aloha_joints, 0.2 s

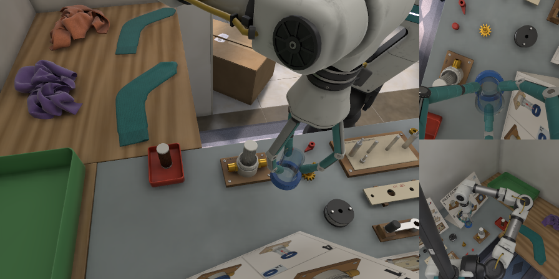R joints 113 30 -89 107 -74 94 -141, 439 -16 170, 1 0 -100, 78 62 0, 34, tips 0 -23 198, 20 11 199, -21 12 199. Torso joints 262. Camera 741 29 593, -48 -37 -80, -61 80 -1
[1.971, 0.523, -1.560, 1.861, -1.300, 1.646, -2.464, 0.19, 0.000, -0.023, 0.198, 0.020, 0.011, 0.199, -0.021, 0.012, 0.199, 0.262]

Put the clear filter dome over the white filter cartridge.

[2.000, 0.653, -1.528, 1.940, -1.263, 1.698, -2.476, 0.11, 0.000, -0.010, 0.195, 0.001, 0.001, 0.192, -0.002, 0.002, 0.192, 0.262]
